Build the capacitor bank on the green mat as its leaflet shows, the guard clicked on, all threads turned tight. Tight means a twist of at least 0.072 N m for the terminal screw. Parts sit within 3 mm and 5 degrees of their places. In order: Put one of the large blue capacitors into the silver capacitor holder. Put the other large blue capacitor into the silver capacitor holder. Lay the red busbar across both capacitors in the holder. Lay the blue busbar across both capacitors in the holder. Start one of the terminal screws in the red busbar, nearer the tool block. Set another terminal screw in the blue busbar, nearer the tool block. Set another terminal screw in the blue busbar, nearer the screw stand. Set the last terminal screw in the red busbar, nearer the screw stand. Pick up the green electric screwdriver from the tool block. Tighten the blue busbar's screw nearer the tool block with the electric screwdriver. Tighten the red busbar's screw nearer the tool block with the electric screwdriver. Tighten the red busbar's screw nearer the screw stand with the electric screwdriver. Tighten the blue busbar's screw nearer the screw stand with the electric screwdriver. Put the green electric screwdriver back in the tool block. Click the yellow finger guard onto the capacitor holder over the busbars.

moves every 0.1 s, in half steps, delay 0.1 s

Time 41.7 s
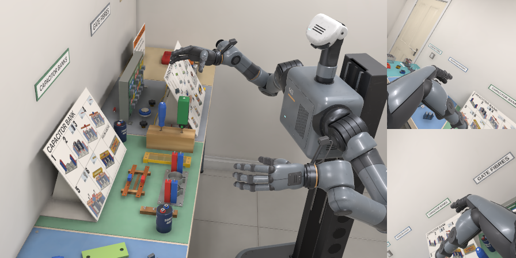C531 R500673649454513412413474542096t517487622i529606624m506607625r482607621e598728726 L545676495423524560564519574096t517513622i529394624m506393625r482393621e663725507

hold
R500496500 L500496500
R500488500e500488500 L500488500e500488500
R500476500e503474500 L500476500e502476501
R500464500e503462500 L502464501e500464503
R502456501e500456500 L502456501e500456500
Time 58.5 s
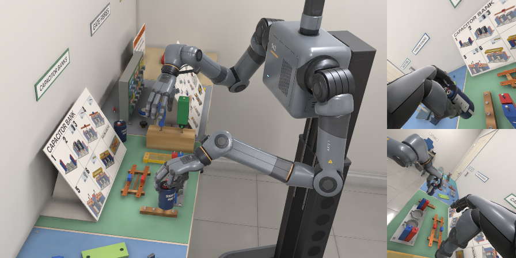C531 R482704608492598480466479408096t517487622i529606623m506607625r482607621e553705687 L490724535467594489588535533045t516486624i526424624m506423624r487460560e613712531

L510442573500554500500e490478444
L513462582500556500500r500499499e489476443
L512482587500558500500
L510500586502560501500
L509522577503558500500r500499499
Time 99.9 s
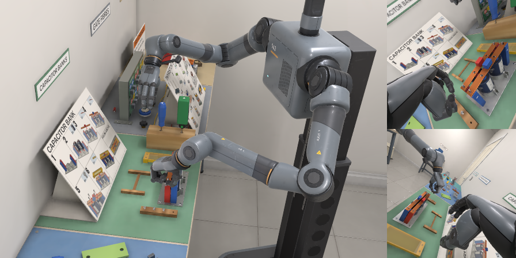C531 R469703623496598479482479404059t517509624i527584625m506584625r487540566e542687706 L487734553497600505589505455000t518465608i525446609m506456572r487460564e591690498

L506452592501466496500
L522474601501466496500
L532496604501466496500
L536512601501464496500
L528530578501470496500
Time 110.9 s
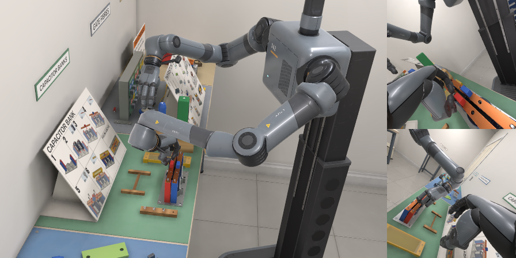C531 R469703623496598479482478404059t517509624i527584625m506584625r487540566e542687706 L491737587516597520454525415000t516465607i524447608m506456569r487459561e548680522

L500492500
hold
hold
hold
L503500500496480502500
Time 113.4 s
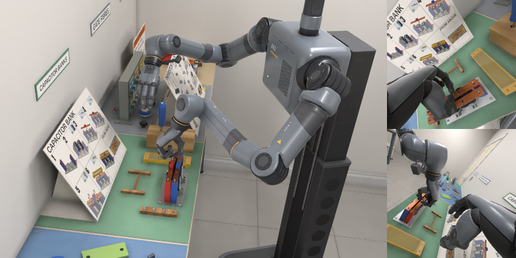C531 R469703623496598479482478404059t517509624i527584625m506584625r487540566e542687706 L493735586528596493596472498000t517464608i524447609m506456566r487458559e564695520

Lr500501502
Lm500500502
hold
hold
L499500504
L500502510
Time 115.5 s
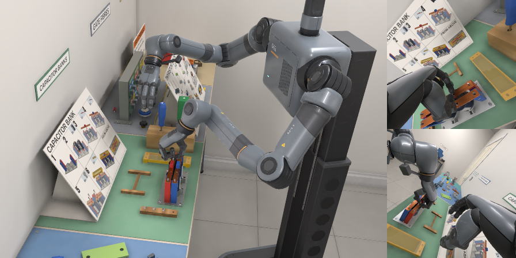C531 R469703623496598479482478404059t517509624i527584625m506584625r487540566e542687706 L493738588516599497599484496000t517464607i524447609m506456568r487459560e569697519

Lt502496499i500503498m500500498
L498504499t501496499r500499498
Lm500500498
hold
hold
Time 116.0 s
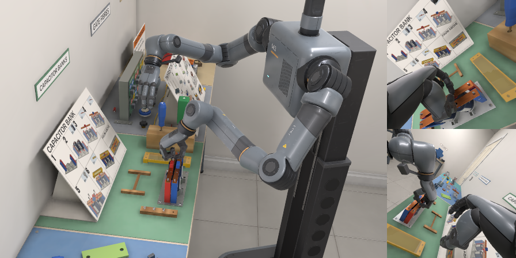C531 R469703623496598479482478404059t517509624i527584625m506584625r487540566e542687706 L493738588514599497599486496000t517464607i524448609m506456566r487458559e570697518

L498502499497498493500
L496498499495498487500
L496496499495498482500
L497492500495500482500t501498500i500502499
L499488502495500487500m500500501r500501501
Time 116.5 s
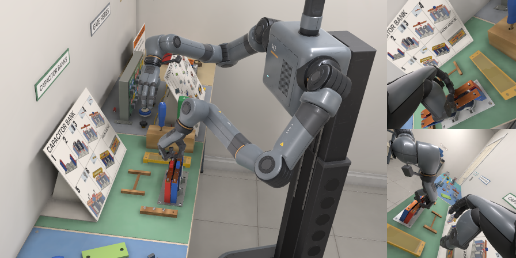C531 R469703623496598479482478404059t517509624i527584625m506584625r487540566e542687706 L493738588522597495598478497000t516464607i524448609m506456566r487458558e566696520

L500488500497500490500m500500502r500501502
L500488497499500494500
L500488493m500500502
L500492493
hold
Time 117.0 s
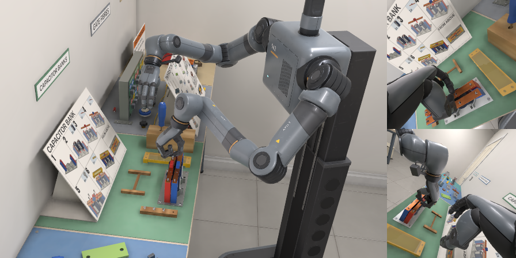C531 R469703623496598479482478404059t517509624i527584625m506584625r487540566e542687706 L493735587530595493595470498000t517464607i524448609m506456568r487459560e563695522

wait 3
L500500500
hold
hold
L500500500499500502500
L500502503499500504500
L502502504499500504500
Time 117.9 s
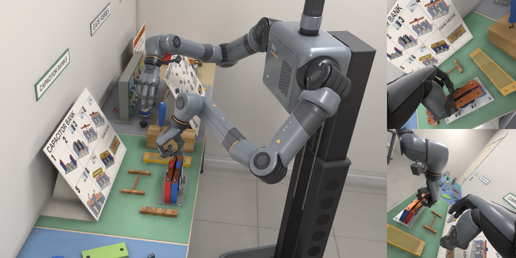C531 R469703623496598479482478404059t517509624i527584625m506584625r487540566e542687706 L493735587529595492596471498000t517464607i524448609m506456568r487459560e563695522

L502502501499500504500
L502502501499500504500
L500502503499500504500
L500502503499500504500
L502504504499500504500
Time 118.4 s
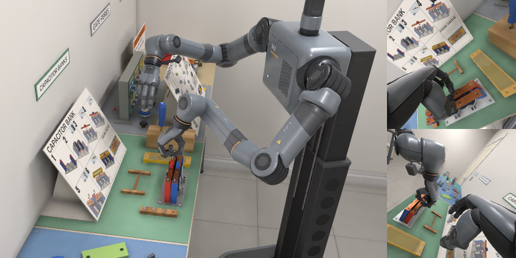C531 R469703623496598479482478404059t517509624i527584625m506584625r487540566e542687706 L493735588525597492597475498000t517464607i524448609m506456568r487459560e564695522

L502506504498500503500
L500506503498500503500
hold
hold
hold
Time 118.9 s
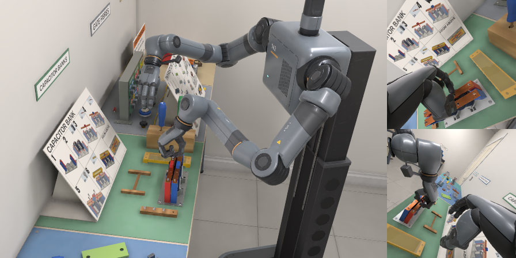C531 R469703623496598479482478404059t517509624i527584625m506584625r487540566e542687706 L493736588522597491597478498000t517464607i524448609m506456568r487459560e564696522

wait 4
L502502501
hold
L503502500
L501502498
L500504500
L500504500
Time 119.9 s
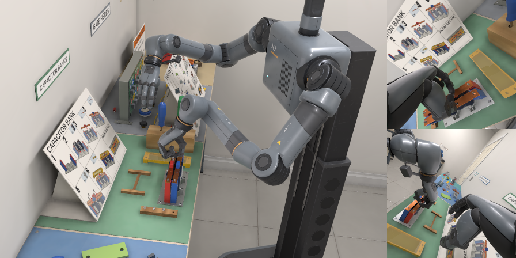C531 R469703623496598479482478404059t517509624i527584625m506584625r487540566e542687706 L494737588522597491597478498000t517464607i524448609m506456568r487459560e565696522

L500504500
hold
L500502500
L500502500
L502502501
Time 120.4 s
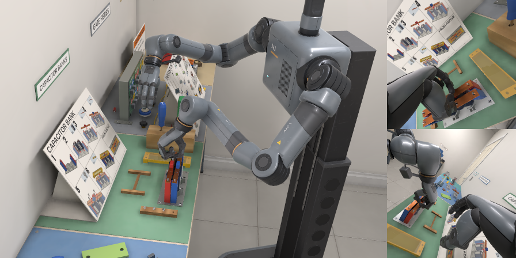C531 R469703623496598479482478404059t517509624i527584625m506584625r487540566e542687706 L494738588522597491597478498000t517464607i524448609m506456568r487459560e565696522

L502502501
L500502500
hold
hold
Lt501498500i500502499r500500501
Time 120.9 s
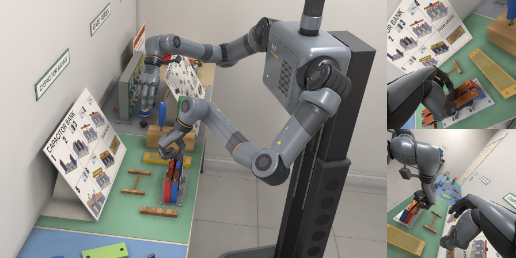C531 R469703623496598479482478404059t517509624i527584625m506584625r487540566e542687706 L494738589522597491597478498000t517463607i524448609m506456568r487459560e565696522

hold
hold
Li500502499
hold
hold
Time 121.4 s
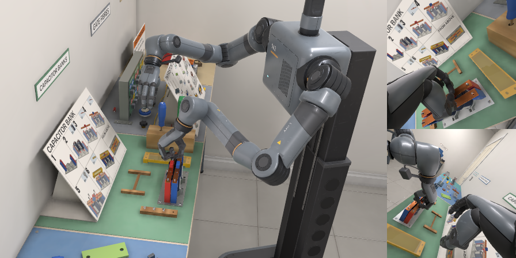C531 R469703623496598479482478404059t517509624i527584625m506584625r487540566e542687706 L494738589522597491597478498000t518462607i524449609m506456568r487459561e565696522

Li500501499m500500501
Lt500502500i500496500m500501503r500501502
Lt500506500i501491500m500500505r500501505
Lt500507500i501490500m500500505r500501505
Li501491500m500500504
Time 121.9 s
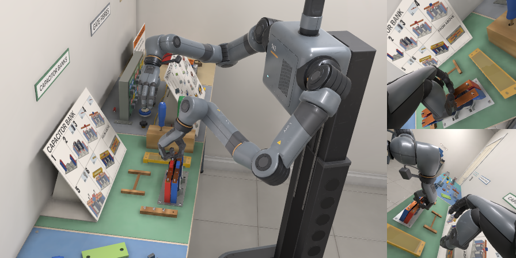C531 R469703623496598479482478404059t517509624i527584625m506584625r487540566e542687706 L494738589522597491597478498000t518464607i525446608m506456571r487460563e565696522

Li501496500
Li500499500
hold
L500498500502500501500
L501492498
L501492498502500504500
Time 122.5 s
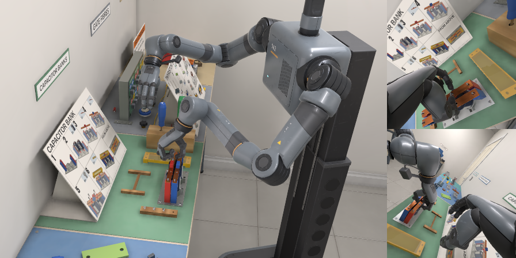C531 R469703623496598479482478404059t517509624i527584625m506584625r487540566e541687706 L494738588522597491597478498006t518469607i525438609m506456575r487460567e565696522

L501494498501500506500e503494490
L501498498501500506500
L500498500504500505500
L500498500504500505500
L500498497504500505500
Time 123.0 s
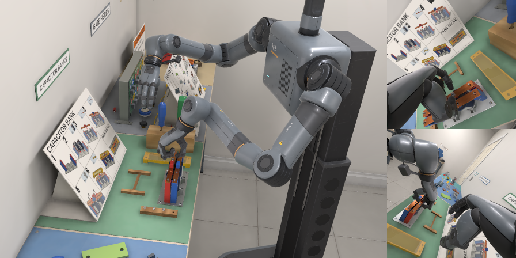C531 R469703623496598479482478404059t517509624i527584625m506584625r487540566e542687706 L494737588518598493598482498006t517469607i525438609m506456575r487460567e566696520

L500500497504500505500
L501498498503500507500
L500498500503502507500
L500500500502502504500
L501500498502500504500
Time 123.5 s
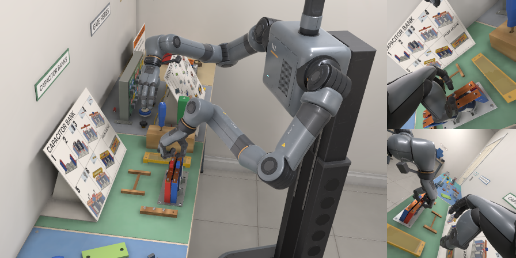C531 R469703623496598479482478404059t517509624i527584625m506584625r487540566e542687706 L493736588512599496599488497006t518469607i525438609m506456575r487460567e569696518

L501498498503500507500
L500498497503500507500
L500498497503500507500
L501500498504500505500
L502500501504500505500
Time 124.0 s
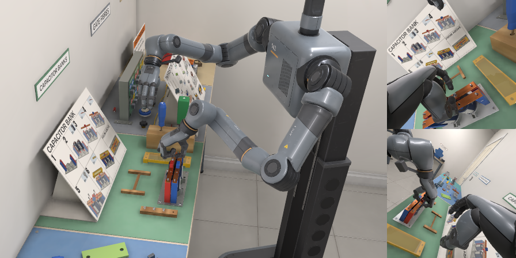C531 R469703623496598479482478404059t517509624i527584625m506584625r487540566e542687706 L493736587508600498600492497006t518469607i525438609m506456575r487460567e571697516

L500500500503500507500
L500498497
L500498497502500504500
hold
hold
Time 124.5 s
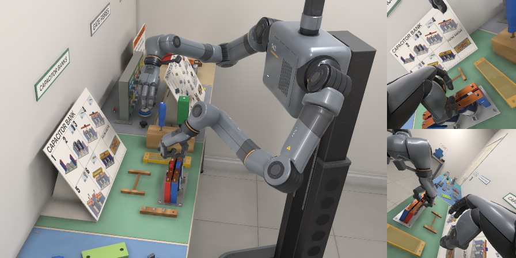C531 R469703623496598479482478404059t517509624i527584625m506584625r487540566e542687706 L493736587502600501600498497006t518469607i525438609m506456575r487460567e574697515

L502500501
hold
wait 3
L497478480500508500500
L494458459502516501500
L491448440500522503500
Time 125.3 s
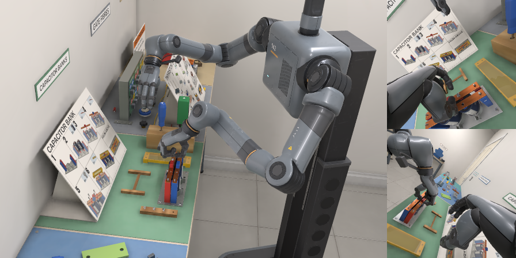C531 R469703623496598479482478404059t517509624i527584625m506584625r487540566e542687706 L492733585502600501600498493006t518469607i525438609m506456575r487460567e574696513

L490450424500526503500
L488464413503532502500
L487486408503534502500
L487514410502532504500e538446443
L489540419502530504500
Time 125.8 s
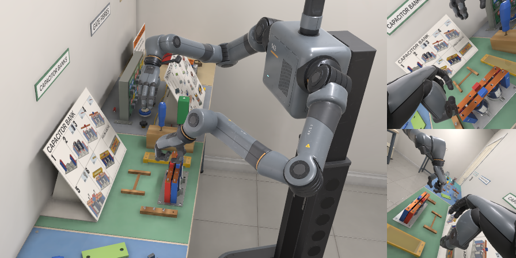C531 R469703622496598479482478404059t517509624i527584625m506584625r487540566e542687706 L489725563499600502594502466006t518469607i525438609m506456575r487460567e581684496

L493564434502526501500
L494582447502524501500
L494590459502520501500
L495588465502518501500
L497576473502514501500
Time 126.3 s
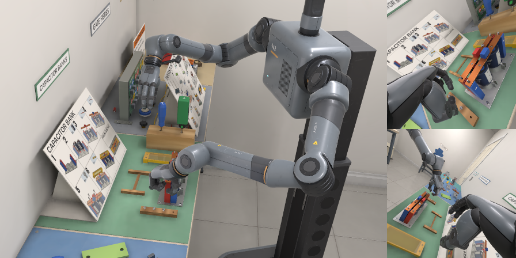C531 R469703623496598479482478404059t517509624i527584625m506584625r487540566e542687706 L487745548498600505584505446006t518469607i525438609m506456575r487460567e586678491

L498558482500510503500
L500532490499506502500
L501510496
hold
hold
hold
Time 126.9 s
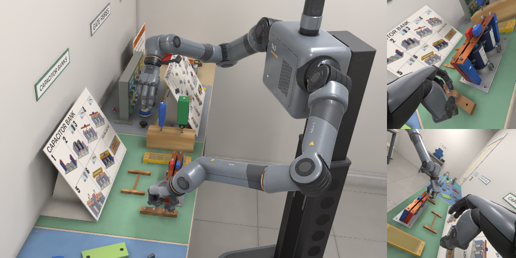C531 R469703623496598479482478404059t517509624i527584625m506584625r487540566e542687706 L487755545497600505580506440006t518469607i525438609m506456575r487460567e584679492

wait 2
L502506501502500501500
L503514500
L503516500
L502514501499500502500
L500508500
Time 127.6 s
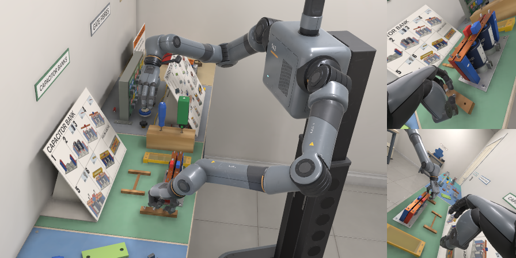C531 R469703623496598479482478404059t517509624i527584625m506584625r487540566e542687706 L487757545496600506580507440006t518469607i525438609m506456575r487460567e585680493

hold
hold
hold
Lt500495500i500504500
hold
Li500504500
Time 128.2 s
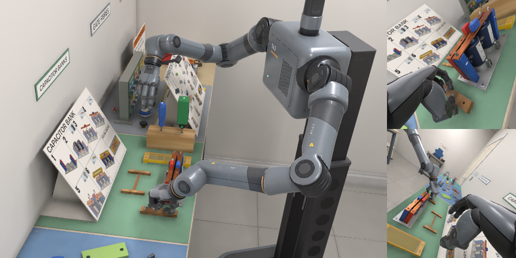C531 R469703623496598479482478404059t517509624i527584625m506584625r487540566e542687706 L487758545495600505580507440005t518469607i525439609m506456575r487460567e585681493

Lt500497500i500505500
hold
Lt500498500i500505500
Lt500502500i500501500
Lt500501499m500500499r500500499
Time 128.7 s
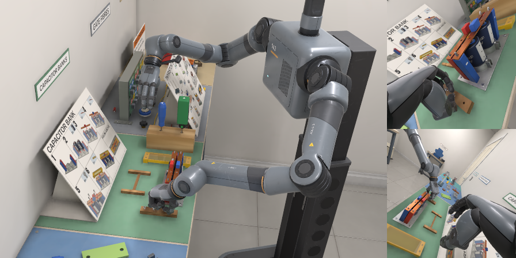C531 R469703623496598479482478404059t517509624i527584625m506584625r487540566e542687706 L487758545495600505580507440000t517464608i525445609m506456575r487460567e585681493

Lt500499499i500501499m500500498
Lr500500498
Lm500500498
hold
hold
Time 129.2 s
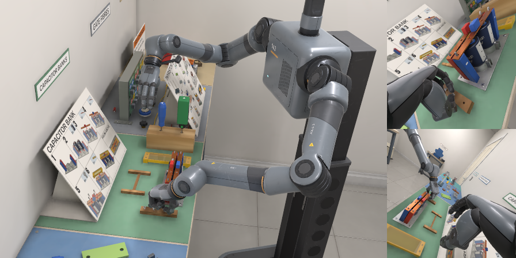C531 R469703623496598479482478404059t517509624i527584625m506584625r487540566e542687706 L487758545495600505580507440000t517465607i525445609m506456573r487460565e585681493

L500496500
L500492500
L500488500
L500480503
L498466506
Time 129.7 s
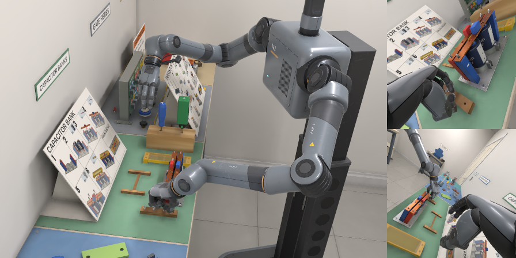C531 R469703623496598479482478404059t517509624i527584625m506584625r487540566e542687706 L487757545495600505580507440000t517465607i525445609m506456572r487460565e585680493

L491446516
L481426533500500497500
L477416550
L477412557500498497500
L490418566501498496500e464486506
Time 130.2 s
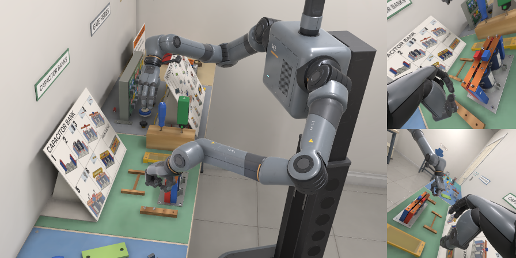C531 R469703622496598479482479404059t517509624i527584625m506584625r487540566e542687706 L483739553497600505580506440000t517465607i525445609m506456572r487460565e582677491

L511434579499498494500
L532452586499498494500
L550474589499498494500
L561496587498498496500
L565514585498498496500
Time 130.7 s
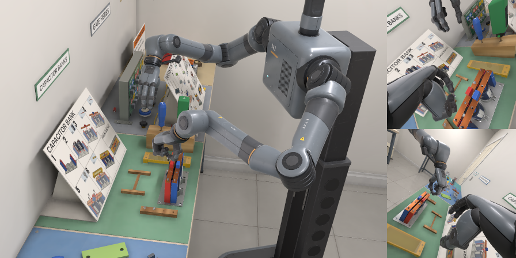C531 R469703623496598479482479404059t517509624i527584625m506584625r487540566e542687706 L489725572501600504581501442000t517465607i525445609m506456572r487460565e575678495

L550530565
L526546533500500497500
L509546509
L500524500
hold
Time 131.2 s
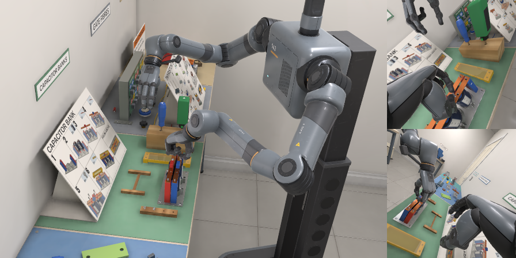C531 R469703623496598479482478404059t517509624i527584625m506584625r487540566e542687706 L499733586504600503582499443000t517465607i525445609m506456572r487460565e576686501

hold
hold
hold
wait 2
L499502504
L497504508
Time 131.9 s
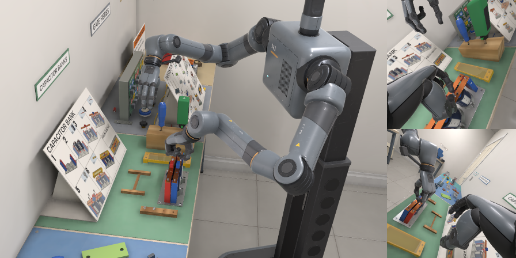C531 R469703623496598479482478404059t517509624i527584625m506584625r487540566e542687706 L499734586504600503582499442000t517465607i525445609m506456572r487460565e576686501

L496506509
L496506509501500498500
hold
L499502502
L498504499
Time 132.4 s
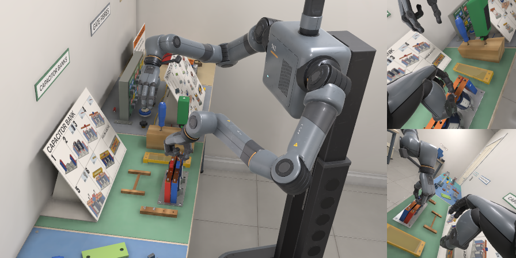C531 R469703623496598479482478404059t517509624i527584625m506584625r487540566e542687706 L498735588505600503582498442000t517465607i525445609m506456572r487460565e575687502

L500504500
L500504500
L500504500
hold
hold
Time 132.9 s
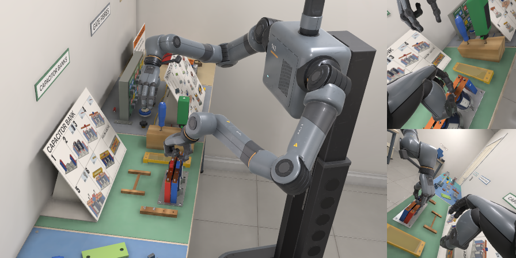C531 R469703623496598479482478404059t517509624i527584625m506584625r487540566e542687706 L498736588505600504582498442000t517465607i525445609m506456572r487460565e575688503

L500500500
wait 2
L498500499
hold
L498502499
L500504500
L500504500
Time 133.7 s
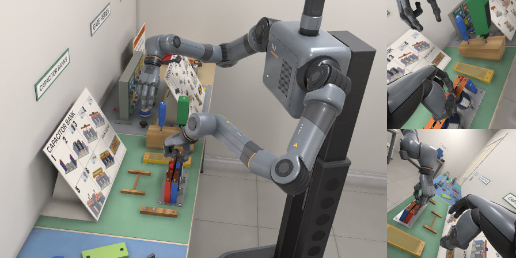C531 R469703623496598479482478404059t517509624i527584625m506584625r487540566e542687706 L498737587505600504582498442000t517465607i525445609m506456572r487460565e575688503

L500504500
hold
hold
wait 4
Lt501500500i500501500
Lt500501500i500499500
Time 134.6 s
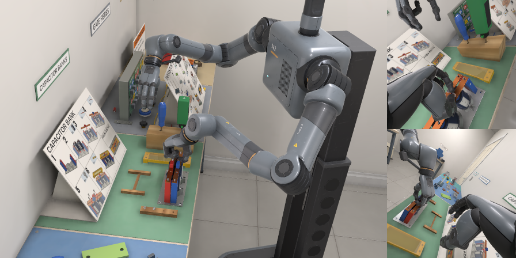C531 R469703623496598479482478404059t517509624i527584625m506584625r487540566e542687706 L498738587505600504582498442000t517465607i525445609m506456572r487460565e575688503

Lt500502500i500498500
Lt499503500i500497500
Lt500505500i501493500m500500501r500500501
Lt500503500m500500502
Lr500500502
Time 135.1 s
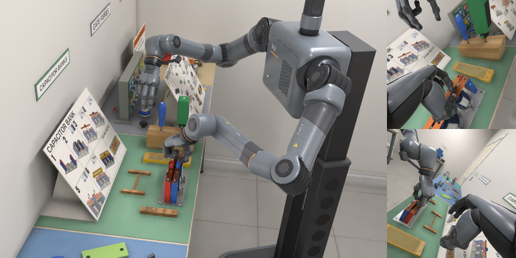C531 R469703623496598479482478404059t517509624i527584625m506584625r487540566e542687706 L498738588505600504582498442002t517467607i525442609m506456572r487460565e575688503

Lm500500502
hold
L500486500
L498462499
L483456483500500503500
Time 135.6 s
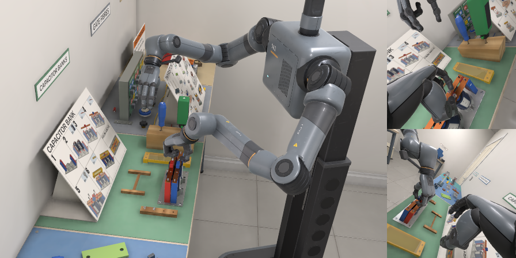C531 R469703623496598479482478404059t517509624i527584625m506584625r487540566e542687706 L498735588505600504582498442006t517469607i525438609m506456575r487460567e575688503

L456470454
L439486434500502503500
L432494427502502504500
L435506425502502504500
L445518422501502506500e495474487
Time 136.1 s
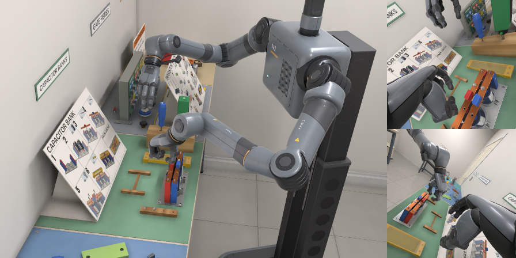C531 R469703622496598479482478404059t517509624i527584625m506584625r487540566e542687706 L484730573502600504581501441006t517469607i525438609m506456575r487460567e572681498

Re499504494 L459534422
L477550422501500506500
L495566431
L509576435499502504500
L516572446500502503500
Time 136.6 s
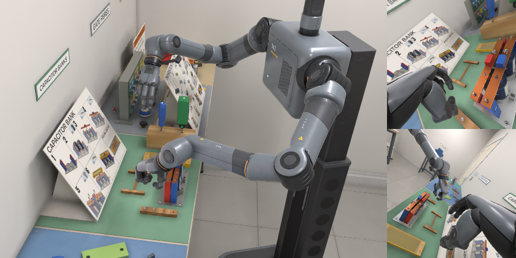C531 R469703623496598479482478404059t517509624i527584625m506584625r487540566e542687705 L476743553498600505580505441006t517469607i525438609m506456575r487460567e574678495

L516560457500500503500
L511540474
L506518487
hold
hold
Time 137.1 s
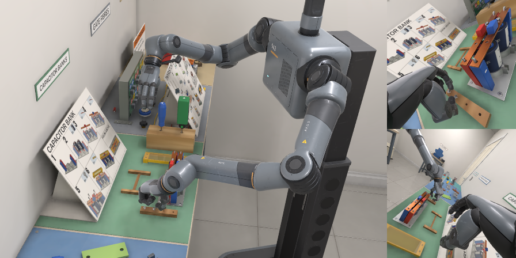C531 R469703622496598479482478404059t517509624i527584625m506584625r487540566e542687705 L479755545496600505580506440006t517469607i525438609m506456575r487460567e578680495

hold
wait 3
L499508502
L499516502
L500518500
L500516500
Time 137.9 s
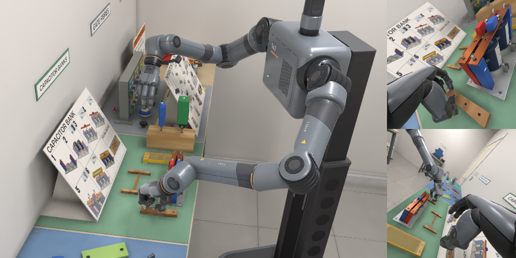C531 R469703623496598479482478404059t517509624i527584625m506584625r487540566e542687705 L479757545496600505580506440006t517469607i525438609m506456575r487460567e578681495

hold
hold
hold
Lt500495500i500505500
hold
Li500505500
